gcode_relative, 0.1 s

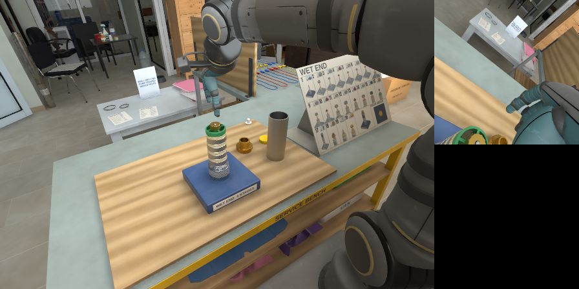R 460 70 1048, 0 1 -100, 96 -26 0, 48, tips 12 -2 104, 13 81 105, 6 37 62. Base. Camera 7 295 1273, 74 -37 -56, -49 -87 -7

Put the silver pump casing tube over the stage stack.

G91 G1 X0.4 Y-0.1 Z0.8 A0.0 B0.0 C0.0 S48.2
